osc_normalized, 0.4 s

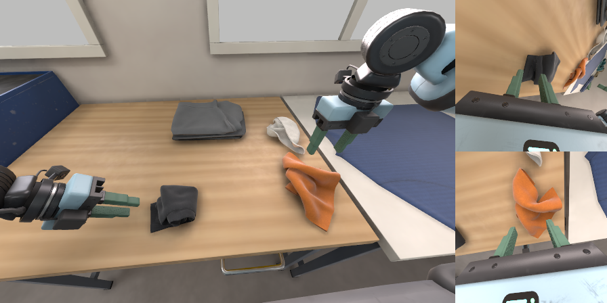R 460 -269 959, 0 1 -100, 0 -100 -1, 60. L 404 210 863, 20 -61 -77, 23 -74 64, 33. Base. Head -6 46. Camera 224 -8 1213, 70 -7 -72, -10 -99 0

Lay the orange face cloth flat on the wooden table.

[0.000, 0.000, 0.000, 0.000, 0.000, 0.000, -0.10, 0.026, 0.157, 0.132, 0.362, 0.083, -0.073, 0.29, 0.000, 0.000, 0.000, 0.000, 0.000]
